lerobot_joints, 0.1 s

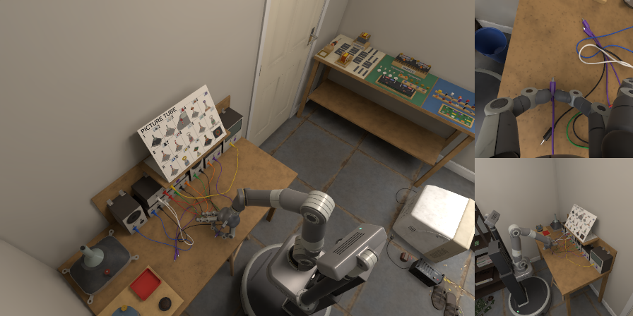R joints -23 5 -18 133 38 51 -54, 460 183 57, 13 53 -84, 98 7 20, 4, tips 0 -17 158, 30 123 158, 0 11 161, -30 124 157. Torso joints 532. Camera 117 593 1460, 33 -49 -81, -77 -63 7
{"j1.pos": -23.5, "j2.pos": 4.6, "j3.pos": -18.3, "j4.pos": 132.7, "j5.pos": 37.7, "j6.pos": 50.6, "j7.pos": -53.5, "grip.pos": 2, "thumb_x.pos": 0.0, "thumb_y.pos": -16.5, "thumb_z.pos": 157.8, "index_x.pos": 30.3, "index_y.pos": 123.5, "index_z.pos": 158.1, "middle_x.pos": 0.0, "middle_y.pos": 10.5, "middle_z.pos": 161.2, "ring_x.pos": -30.3, "ring_y.pos": 124.3, "ring_z.pos": 157.4, "t1.pos": 531.7}

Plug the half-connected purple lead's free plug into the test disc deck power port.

{"j1.pos": -24.5, "j2.pos": 1.7, "j3.pos": -17.9, "j4.pos": 134.8, "j5.pos": 46.2, "j6.pos": 37.5, "j7.pos": -45.2, "grip.pos": 0, "thumb_x.pos": 0.0, "thumb_y.pos": 5.7, "thumb_z.pos": 142.1, "index_x.pos": 30.3, "index_y.pos": 126.5, "index_z.pos": 154.9, "middle_x.pos": 0.0, "middle_y.pos": -24.6, "middle_z.pos": 131.5, "ring_x.pos": -30.3, "ring_y.pos": 125.5, "ring_z.pos": 156.2, "t1.pos": 531.7}
